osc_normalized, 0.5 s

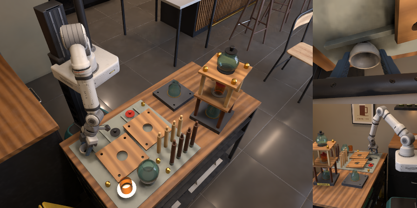R 421 -352 35, -14 -39 -91, 94 -35 0, 56. Camera 1094 -644 1082, -40 55 -73, 79 61 2

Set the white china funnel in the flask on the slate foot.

[-0.001, 0.008, 0.131, 0.000, 0.000, 0.000, 0.16]
